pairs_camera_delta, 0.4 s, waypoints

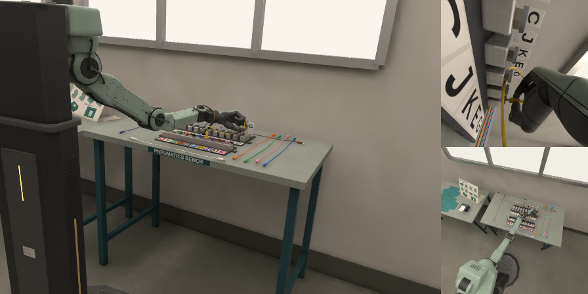R 134 -89 1840, 83 51 -21, 47 -44 76, 0, tips 19 44 127, 25 67 130, 8 54 76, -13 52 67. Base. Camera 1400, 7 -95 -31

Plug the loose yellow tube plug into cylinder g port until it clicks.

position x=+0 y=+6 z=+0 rotation rx=-0.3 ry=-0.1 rz=+0.1 thumb thumb_x=+7 thumb_y=+25 thumb_z=-16 index index_x=+6 index_y=-25 index_z=-18 middle middle_x=+0 middle_y=+0 middle_z=+0 ring ring_x=+0 ring_y=+0 ring_z=+0 | base forward=+0 left=+0 turn_left=+0.0
